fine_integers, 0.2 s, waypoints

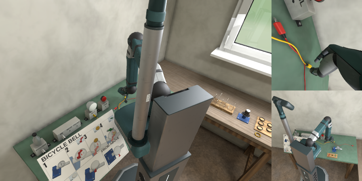R 537 -80 40, 24 -46 -86, 90 43 2, 12, tips 15 28 124, 15 66 125, 7 44 74. Camera -432 452 953, 66 -43 -61, -49 -87 9
53667,-8038,3995,14196,22353,-3646,1211,1505,2764,12388,1529,6597,12504,653,4354,7395

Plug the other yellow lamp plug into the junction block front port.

54045,-8568,2193,14169,22264,-3624,1231,1492,2779,12387,1514,6591,12520,647,4351,7371
